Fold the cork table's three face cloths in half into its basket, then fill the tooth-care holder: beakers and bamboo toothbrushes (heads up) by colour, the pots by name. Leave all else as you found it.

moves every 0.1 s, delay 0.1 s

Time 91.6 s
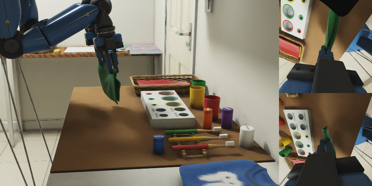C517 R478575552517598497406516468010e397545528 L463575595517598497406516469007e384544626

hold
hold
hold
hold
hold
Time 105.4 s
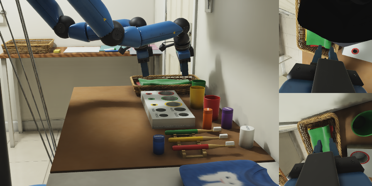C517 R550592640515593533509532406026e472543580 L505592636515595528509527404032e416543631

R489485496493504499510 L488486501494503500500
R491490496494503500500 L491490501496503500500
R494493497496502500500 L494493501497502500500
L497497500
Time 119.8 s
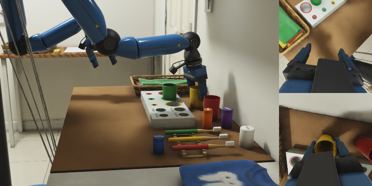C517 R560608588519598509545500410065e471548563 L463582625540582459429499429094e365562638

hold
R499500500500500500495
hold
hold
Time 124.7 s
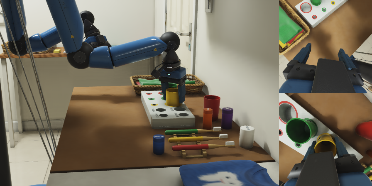C517 R534606572512598517582500443059e449559553 L463582625540582459429499429094e365562638

R500500500
hold
hold
hold
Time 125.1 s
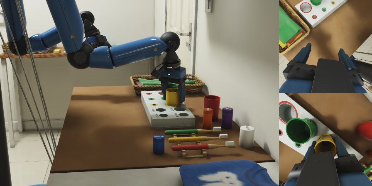C517 R534606572511598517582501443059e449559553 L463582625540582459429499429094e365562638

hold
hold
R500500499500500500513
hold
hold
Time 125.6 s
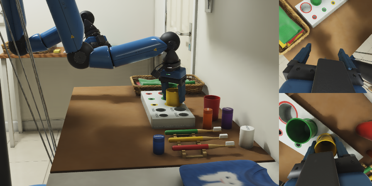C517 R534606572512598518582501443059e449559553 L463582625540582459429499429094e365562638

hold
hold
hold
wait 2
R499496500
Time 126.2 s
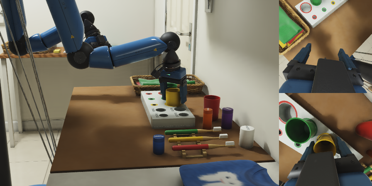C517 R534606572512598517582501443072e449559553 L463582625540582459429499429094e365562638

R499491500
R500485501
R501480501
R501476500500501500500
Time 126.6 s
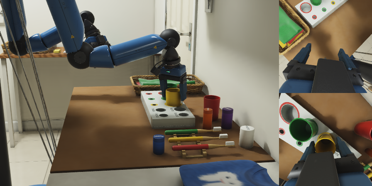C517 R534602572512598517582501442072e449559553 L463582625540582459429499429094e365562638

R502475499500503500503
R509481496500507500500
R516489492500512500504
R522495488500513500500
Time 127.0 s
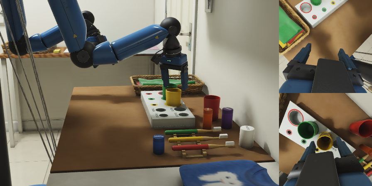C517 R536592572513598517579500438072e452558554 L463582625540582459429499429094e365562638

R526496486500513500500
R528497485500513500500
R527498484500513500500
R527500485500513499500
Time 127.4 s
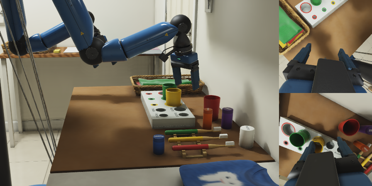C517 R547590566516598514564501423076e461554553 L463582625540582459429499429094e365562638

R527502485499513499500
R526503485499512500500
R526505485500512500500
R523507486500512500500
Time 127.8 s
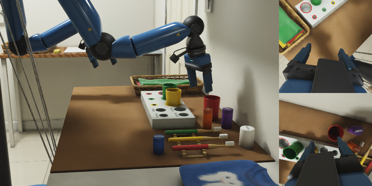C517 R559591559518598510548500412076e470550552 L463582625540582459429499429094e365562638

R519510488500512499500
R512517493500509499500
R505525497
R502525499
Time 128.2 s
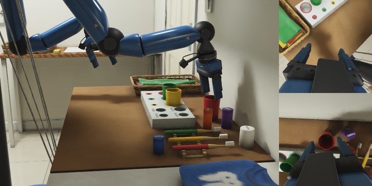C517 R567598554520598507532500405076e476546550 L463582625540582459429499429094e365562638

R501521499
R500516499
R500510500
R500505500
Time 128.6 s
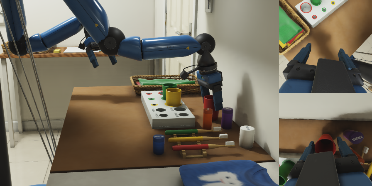C517 R568607554520598507532500405076e476546550 L463582625540582459429499429094e365562638

hold
hold
hold
R499499500500500500495
hold
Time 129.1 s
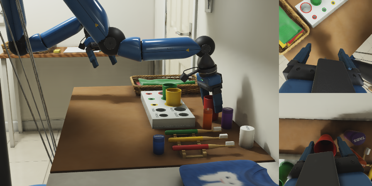C517 R568608554520598507533500405076e476546550 L463582625540582459429499429094e365562638

R500500500
hold
R500500500500500500495
hold
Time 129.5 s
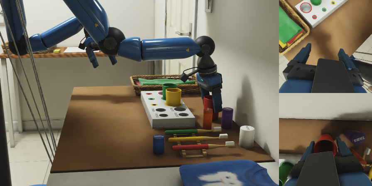C517 R568608554520598507532500405067e476546550 L463582625540582459429499429094e365562638

R500499500500500500495
hold
R500499500500500500495
hold
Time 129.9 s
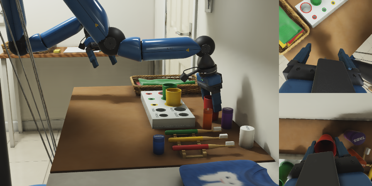C517 R568608554520598507532500405061e476546550 L463582625540582459429499429094e365562638

hold
hold
R500500500500500500495
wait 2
R499496501
R499491502
R499485503500498500500
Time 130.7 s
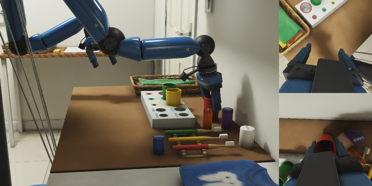C517 R568606554520598507532500405060e476546550 L463582625540582459429499429094e365562638

R498481507500497500500
R495482515500495500500
R493484523500493500500
R492487527500493500500
